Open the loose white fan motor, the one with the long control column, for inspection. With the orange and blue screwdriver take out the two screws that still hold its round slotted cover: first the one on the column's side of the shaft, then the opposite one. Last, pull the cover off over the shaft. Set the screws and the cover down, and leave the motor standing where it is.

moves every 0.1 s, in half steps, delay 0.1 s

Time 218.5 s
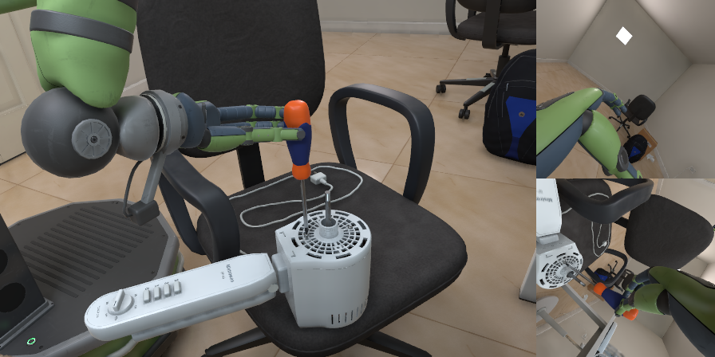C531 R506553368596517523473523594021t524549644i522587645m505583647e474454378 L427491570596527490487512402118t515527641i523390644m506390644e346395570

hold
hold
hold
hold
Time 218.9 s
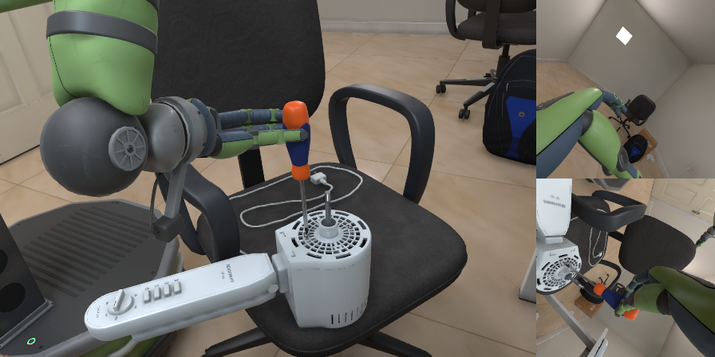C531 R507553368591518537460523589021t524549644i521587645m504583647e473457378 L427491570596527490487512402118t515527641i523390644m506390644e346395570

R499510502495502502500
R498504504495506502500
R498500508494512499500
R497496510494514499500
R498488508
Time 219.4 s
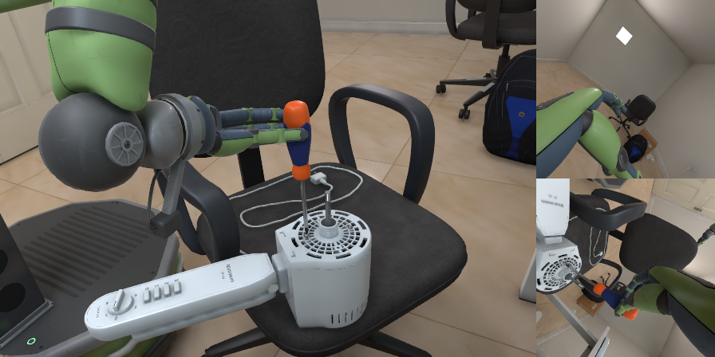C531 R507553368592518534463523590021t525549644i522587645m505583647e474455378 L427491570596527490487512402118t515527641i523390644m506390644e346395570

R497482505496510500500
R492482507498530499500
R485486513500558500500
R481490522500588500500
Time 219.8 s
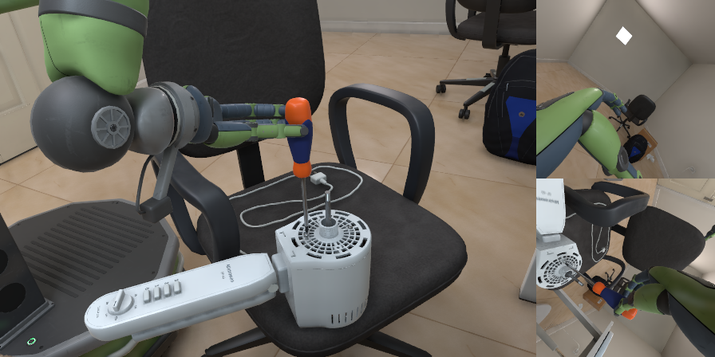C531 R507551369595519525470525592021t527549644i523587645m506583646e474451379 L428491569596527490487512402118t515527641i523390644m506390644e346395570

R480496528500608500500
R482498533500614500500
R482498536500612500500
R487498536501608503500
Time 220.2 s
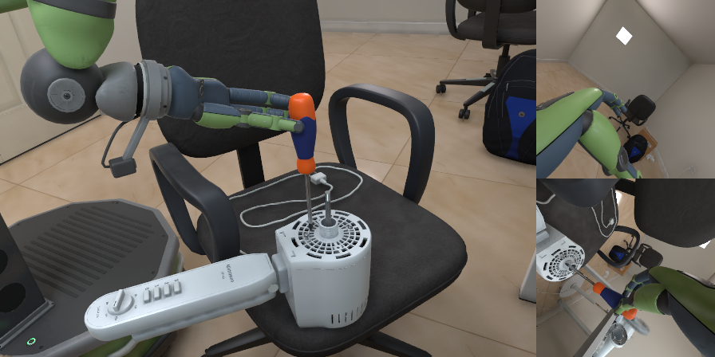C531 R505550370597518482513525596021t527549644i523587645m506583646e474442380 L427491570596527490487512402118t515527641i523390644m506390644e346395570

R492500534501604503500
R497500534501600503500
R502500532500598500500e524512523
R507498530500598500500e523518525
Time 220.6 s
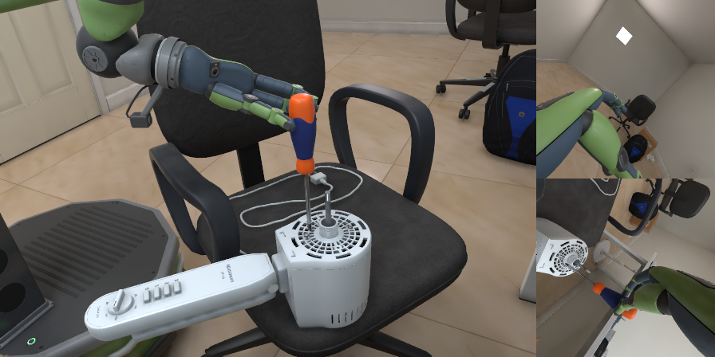C531 R503550372565519426569525568021t527549644i523587645m506583646e477441383 L428491570596527490487512402118t515527641i523390644m506390644e346395570

R511498528500596500500e523520525
R515500525500596500500e523528525
R518502522500592500500e523532525
R512506517501566498500e515530514
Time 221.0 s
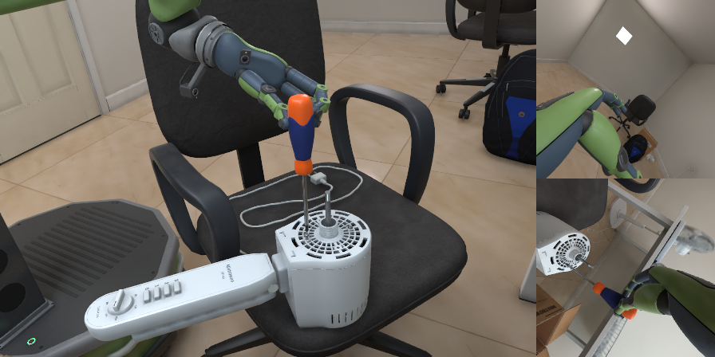C531 R502550375525519405592525529021t527549644i523587645m506583646e480444387 L428491570596527490487512402118t515527641i523390644m506390644e346395570

R504506511501534498500
R496506503501508498500
R496504498500494500500
R496506498
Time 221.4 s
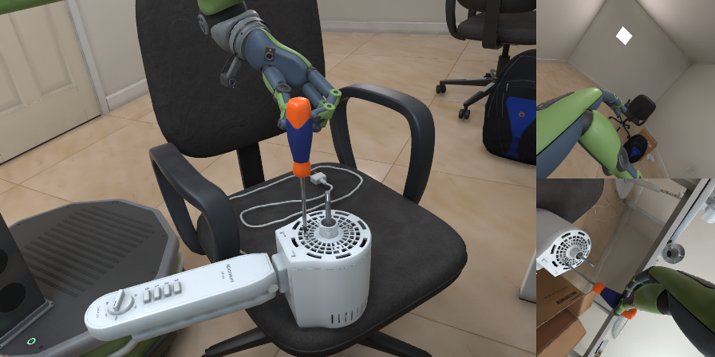C531 R502551378492519402597525497021t527549644i523587645m506583646e482447389 L428491570596527490487512402118t515527641i523390644m506390644e346395570

R497506501
R497504501
hold
hold
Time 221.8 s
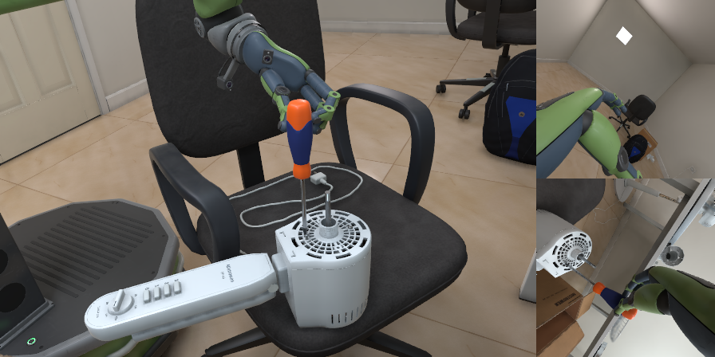C531 R502552378495519402597525500021t527549644i523587645m506583646e482448389 L427491570596527490487512402118t515527641i523390644m506390644e346395570

R496498498
R498494499
R498492499
R500494500
R499498502
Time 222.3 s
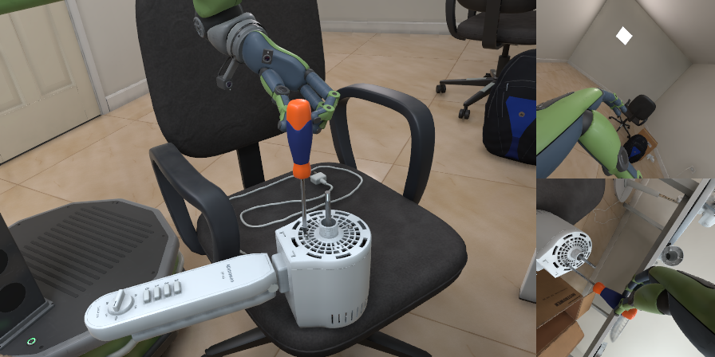C531 R502552378495519402597525500021t527549644i523587645m506583646e482448389 L428492570596527490487512402118t515527641i523390644m506390644e346395570

R499502502
R497506501
R496506503501498498500
R495506502501496498500
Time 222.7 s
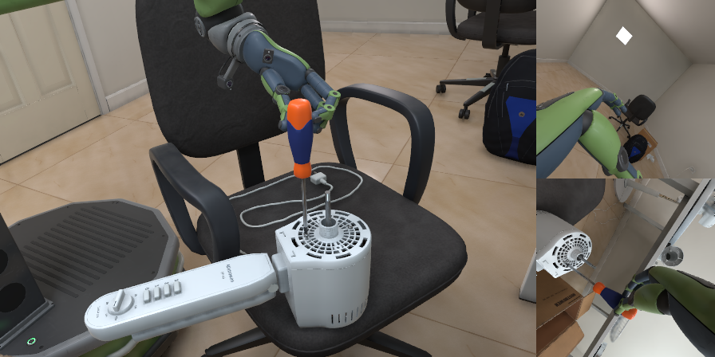C531 R502552378495519402597525500021t527549644i523587645m506583646e483448390 L428491570596527490487512402118t515527641i523390644m506390644e346395570

R492508503500492500500
R490510502502486501500e497510496
R488512501501480503500e495510493
R484514497501472503500
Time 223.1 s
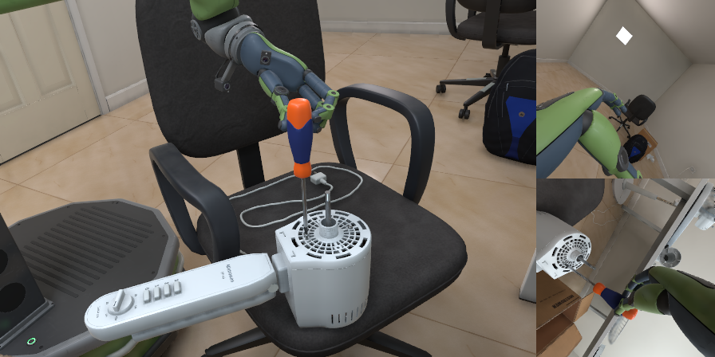C531 R502552379499518402597524503021t526549645i523587645m505583646e483449390 L427491570596527490487512402118t515527641i523390644m506390644e346395570

R481516493501462503500
R478514485501448503500
R477514480502434505500e487492485
R477512475502424505500e482488478
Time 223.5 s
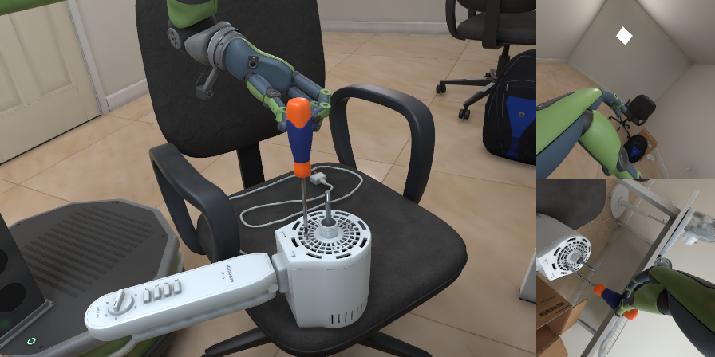C531 R501553378514518403596523518021t524549645i522587645m505583646e482449389 L427492570596527490487512402118t515527641i523390644m506390644e346395570

R478512472501420507500
R481512471501418507500
R484512470501418507500
R487512467499416506500
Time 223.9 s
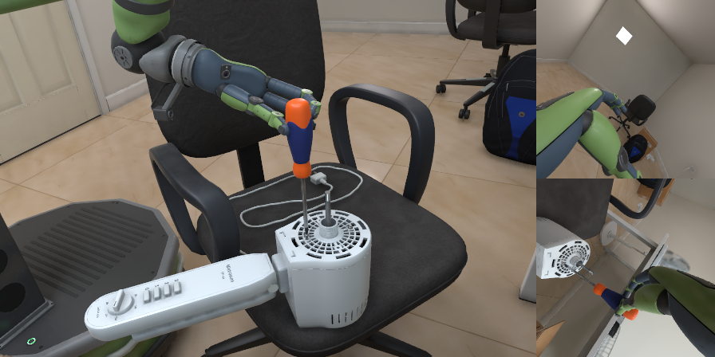C531 R501553375555517418579523557021t524549644i522587645m505583647e479447385 L427492570596527490487512402118t515527641i523390644m506390644e346395570

R492512467499416506500e483504480
R493512468497416505500
R497512470496416507500
R500512469496416507500
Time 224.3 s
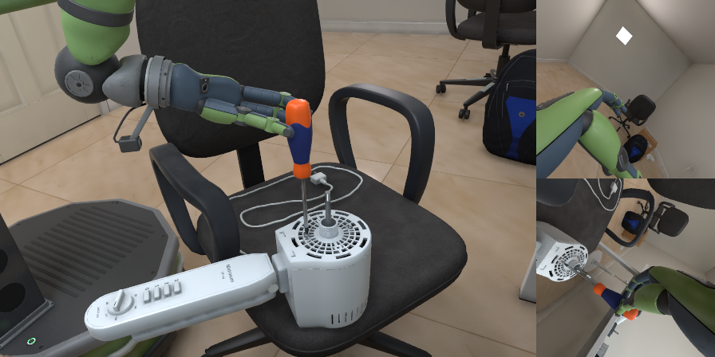C531 R502553372585517449547523585021t524549644i522587645m505583647e477447382 L427491570596527490487512402118t515527641i523390644m506390644e346395570

R504512469496416507500
R508514470496416505500
R513514473496416505500e485532481
R517514475496416505500e485540481
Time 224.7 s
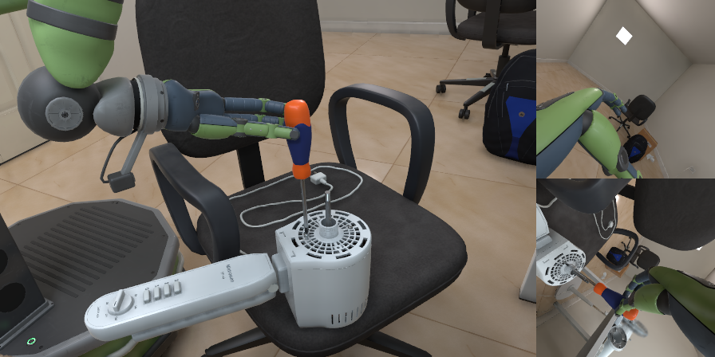C531 R504553369598517490505523597021t524549644i522587645m505583647e476450381 L427491570596527490487512402118t515527641i523390644m506390644e346395570

R516512477494420504500e482538478
R512514484494440504500e486534487
R504514491e493522492
hold
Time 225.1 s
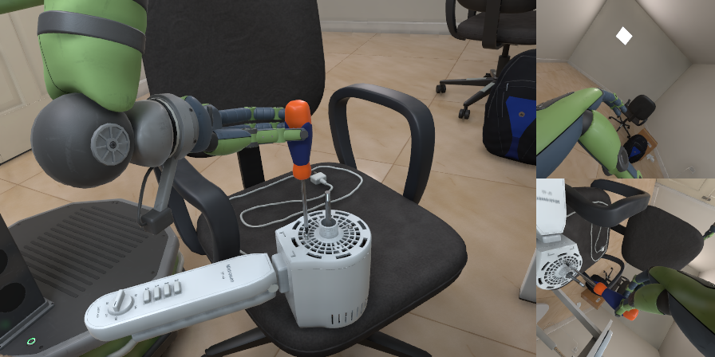C531 R507553368593517532465523591021t524549645i521587645m504583646e473455378 L427491570596527490487512402118t515527641i523390644m506390644e346395570

hold
hold
hold
R503512499496488500500
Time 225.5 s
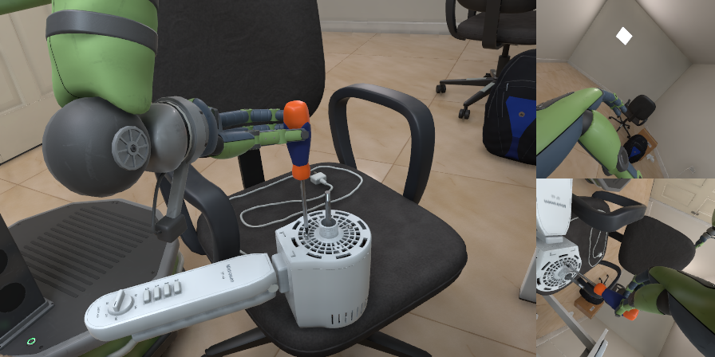C531 R507553368591518537459523588021t524549645i521587645m504583646e472456377 L427491570596527490487512402118t515527641i523390644m506390644e346395570

R506512496496476500500
R511512496496468500500e496528498
R511512496494464499500e490524493
R512512495494462499500
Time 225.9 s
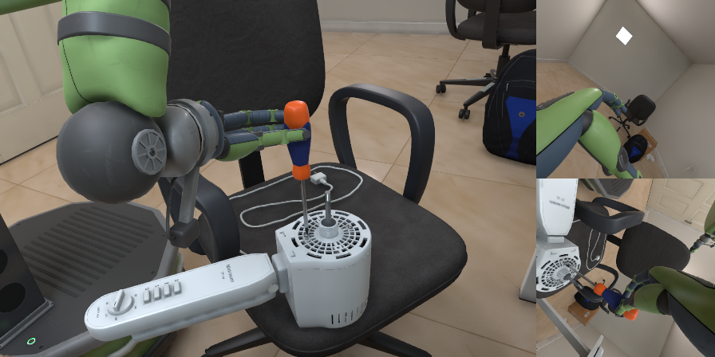C531 R508553368588518544453523585021t524549645i522587645m504583646e472459377 L427491570596527490487512402118t515527641i523390644m506390644e346395570

R511512496494462499500
R512512495496462500500e490540497
R512512497496462500500e488542497
R512512497496462500500e487546496
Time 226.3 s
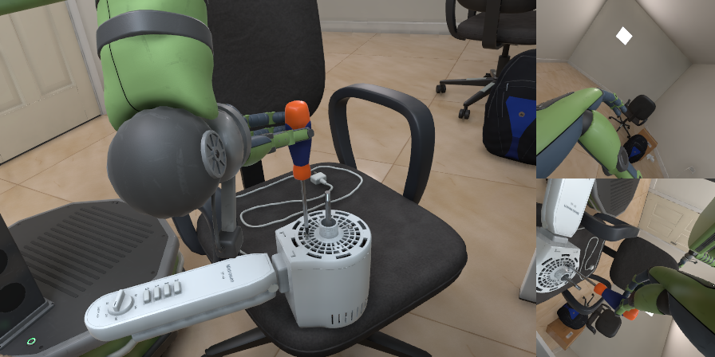C531 R509553368576518563435523572021t524549645i522587645m504583646e471464376 L427491570596527490487512402118t515527641i523390644m506390644e346395570

R512512499495462497500
R513512502496464498500e486556497
R512512503496464498500e470552488
R510514507498468499500e457552479
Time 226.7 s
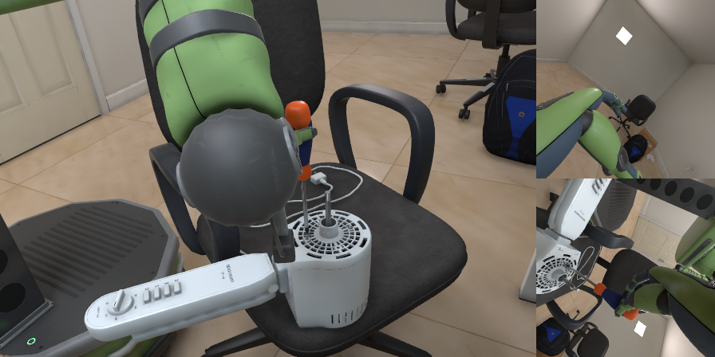C531 R511553369561518577421523557021t524549645i522587645m504583646e469471375 L427491570596527490487512402118t515527641i523390644m506390644e346395570

R508512502496474498500e447548472
R505512498495482497500e451542474
R504510493e457532474
R502510492e469524482
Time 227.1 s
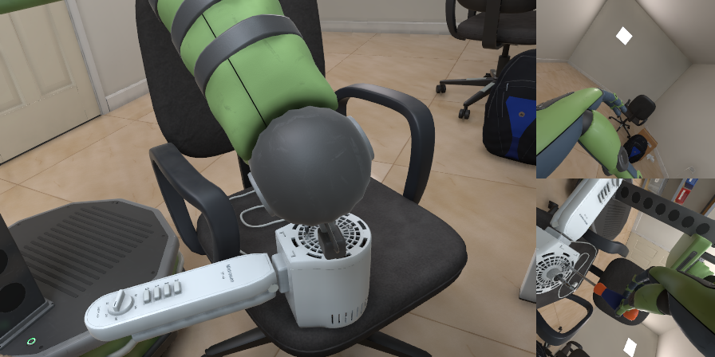C531 R511553370548517586413522544021t524549645i522587645m504583646e462479371 L427491570596527490487512402118t515527641i523390644m506390644e346395570

R500510496495498497500e481514489
hold
hold
hold
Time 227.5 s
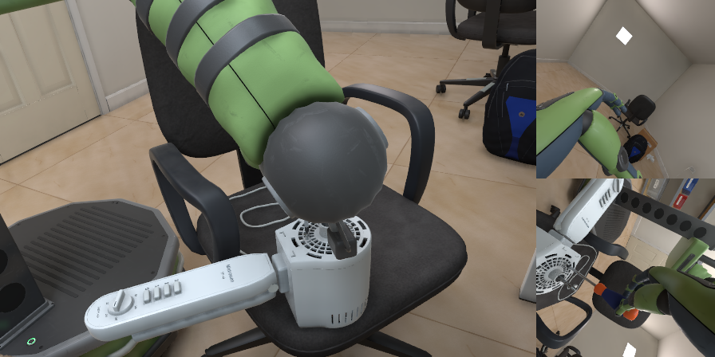C531 R512553369546518587412523541021t524549645i522587645m504583646e458481369 L427491570596527490487512402118t515527641i523390644m506390644e346395570

hold
hold
R499504502
R499498502
R499490502497500496500
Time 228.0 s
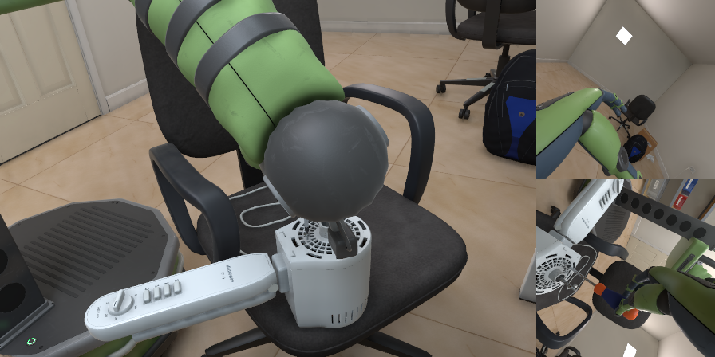C531 R512553369545519587412523541021t525549645i522587645m505583646e458481369 L427491569596527490487512402118t515527641i523390644m506390644e346395570

R499482502e507462495
R497472501e512454495
R498464499e511452496
R498472499e507466499
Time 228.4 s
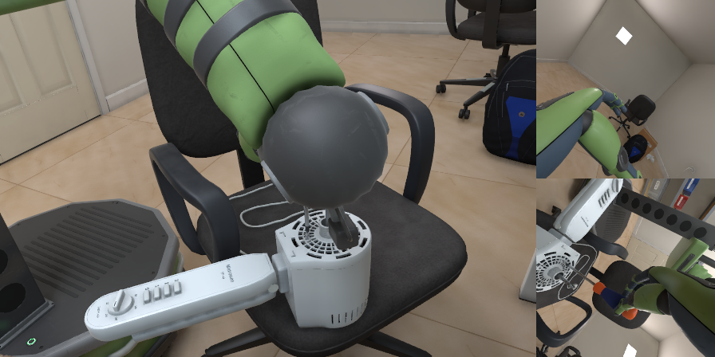C531 R512550369546519587412525541021t527549644i523587645m506583646e458476368 L428491569596527490487512402118t515527641i523390644m506390644e346395570

hold
R497494501
hold
hold
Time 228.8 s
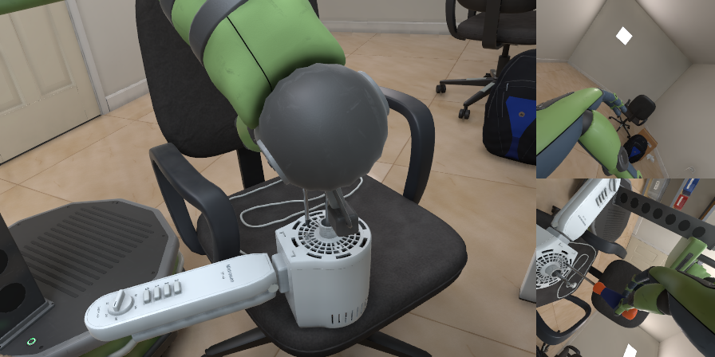C531 R512548369546519587412525541021t527549644i523587645m506583646e459471368 L427491569596527490487512402118t515527641i523390644m506390644e346395570

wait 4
R498498504
hold
hold
hold
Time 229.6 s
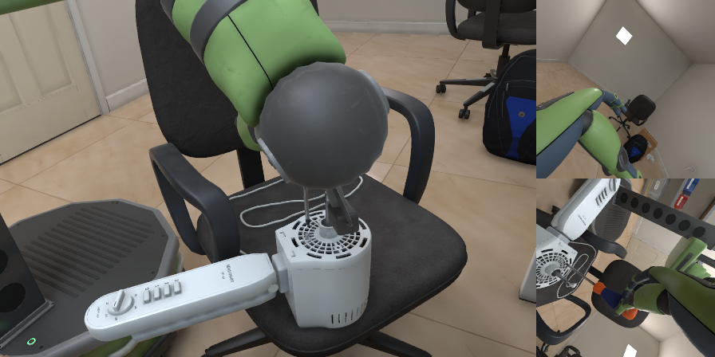C531 R512547370546519587412525541021t527549644i523587645m506583646e460471368 L427491569596527490487512402118t515527641i523390644m506390644e346395570

hold
R495476502498514499500e496442489
R489454504496526500500e494390484
R483438507494544499500e491344487
R477436511496556500500e492338498
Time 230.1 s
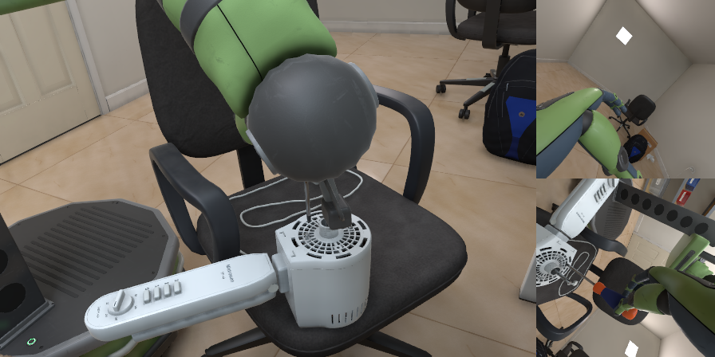C531 R512545370550519584415526545021t527549644i523587645m506583646e459464367 L428491569596527490487512402118t515527641i523390644m506390644e346395570

R473446514496568500500e496344513
R470456516497576501500e503362526
R469468518499582502500e511382537
R469474523499586502500e521404544
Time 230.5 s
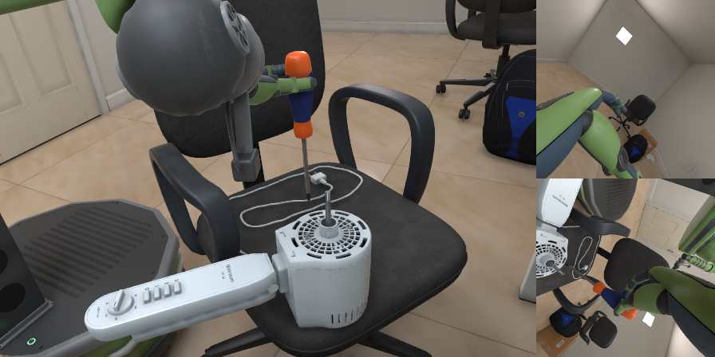C531 R510536371575521562434527570021t527549644i523587645m506583646e458439367 L427491569596527490487512402118t515527641i523390644m506390644e346395570

R471478524499588502500e531422551
R473478524499588502500e532430553
R476478526499588502500e529442550
R479480525500588500500e518448540
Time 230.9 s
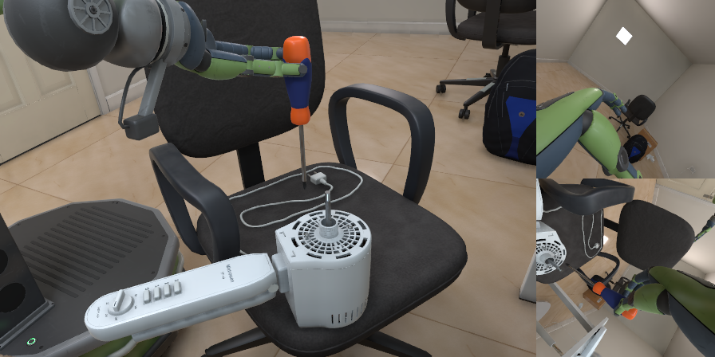C531 R507533372595521521474527593021t527549644i523587645m506583646e462424375 L427491570596527490487512402118t515527641i523390644m506390644e346395570

R482480527500588500500
R485484531500588500500
R490488533502586501500
R491492536502586501500
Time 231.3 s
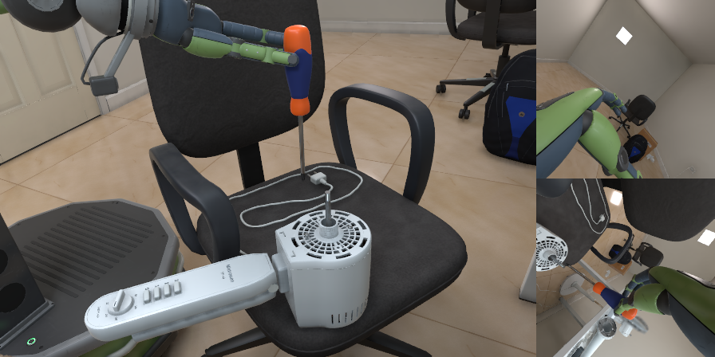C531 R505530374594521474520527594021t527549644i523587645m506583646e464417381 L427491570596527490487512402118t515527641i523390644m506390644e346395570

R494494535502586501500
R499496535500586500500
R500498536499586502500e543518539
R501498534499586502500e545518540
